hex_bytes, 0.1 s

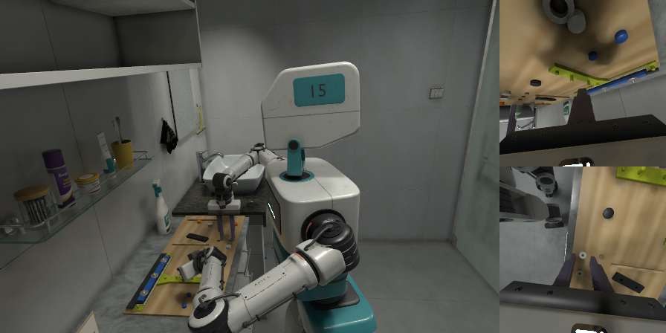R -141 701 1121, 0 100 0, -99 0 11, 36. L -288 701 920, -56 58 60, -73 0 -68, 0. Base. Camera 765, -2 33 94, 100 7 0

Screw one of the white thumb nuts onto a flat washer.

7FE7FD836800800800B8581E7FF819800800800FFF800800800
